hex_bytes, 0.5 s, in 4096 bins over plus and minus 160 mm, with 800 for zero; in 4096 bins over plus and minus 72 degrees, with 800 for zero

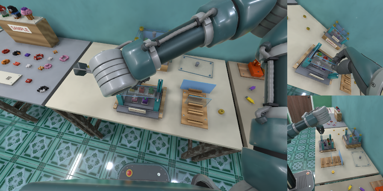R -29 357 276, 9 99 6, 25 -8 97, 0, tips 15 41 125, 24 53 126, 6 55 125, -10 43 56, -22 42 51. Base. Head 2 57. Camera 541, 0 84 55, 100 0 0

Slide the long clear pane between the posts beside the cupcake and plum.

80F7FD8847F5803841FFF800800800800800800800800800800800800800800800800800800800800
